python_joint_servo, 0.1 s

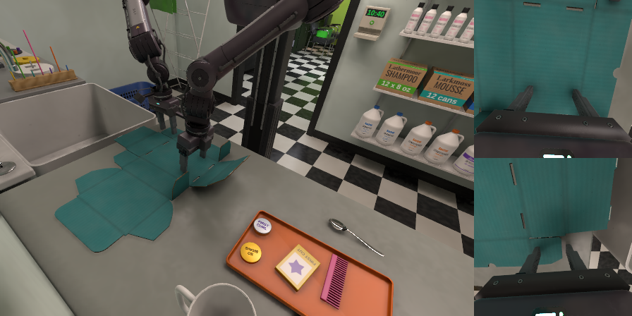R joints 62 41 -98 93 -60 -19 138, 411 -156 15, 0 8 -100, -2 -100 -8, 51. L joints 81 10 -127 69 -43 8 64, 499 46 16, 0 -14 -99, -100 1 0, 80. Torso joints 933. Base. Camera 914 422 475, -69 -37 -62, -53 84 9
right.servo_j([1.079, 0.709, -1.714, 1.617, -1.040, -0.336, 2.408])
right.gripper.move(0.051)
left.servo_j([1.417, 0.180, -2.225, 1.210, -0.754, 0.142, 1.112])
left.gripper.move(0.080)
torso.move(0.933)
base.move(0.000, 0.000, 0.000)

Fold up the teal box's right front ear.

right.servo_j([1.076, 0.676, -1.708, 1.598, -1.047, -0.332, 2.418])
right.gripper.move(0.050)
left.servo_j([1.387, 0.169, -2.235, 1.173, -0.731, 0.147, 1.098])
torso.move(0.931)
